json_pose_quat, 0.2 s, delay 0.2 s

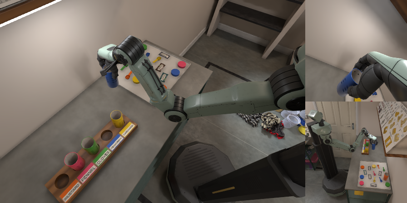R 478 527 285, 17 6 -98, 92 36 18, 49, tips 20 19 149, 31 88 150, 8 88 150, -14 52 68. Base. Camera -76 526 822, 52 -20 -83, -31 -95 4
{"arm": {"position": [0.478, 0.527, 0.285], "rotation": [0.052, 0.562, 0.822, 0.072], "gripper": 0.049, "thumb": [0.020, 0.019, 0.149], "index": [0.031, 0.088, 0.150], "middle": [0.008, 0.088, 0.150], "ring": [-0.014, 0.052, 0.068]}, "base": [0.000, 0.000, 0.000]}

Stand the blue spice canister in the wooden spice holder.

{"arm": {"position": [0.371, 0.579, 0.268], "rotation": [0.042, 0.479, 0.874, 0.073], "gripper": 0.035, "thumb": [0.021, 0.036, 0.146], "index": [0.030, 0.081, 0.149], "middle": [0.008, 0.080, 0.148], "ring": [-0.014, 0.051, 0.068]}}
